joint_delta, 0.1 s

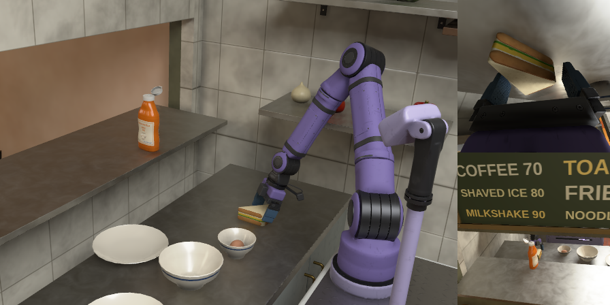R joints 65 40 34 130 -13 9 -71, 647 -299 41, 28 20 -94, -70 71 -6, 94. Camera -6 1253 904, 43 -83 -36, -88 -47 5

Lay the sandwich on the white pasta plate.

R475515481496497481506500
